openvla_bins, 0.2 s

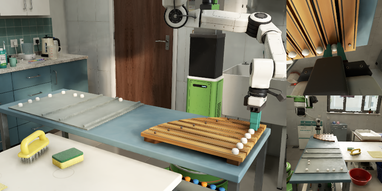R 432 117 1174, 0 96 27, 55 -22 81, 21. Base. Camera 470, 0 -96 -27

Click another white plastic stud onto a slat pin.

128 123 127 128 128 128 0 128 128 128
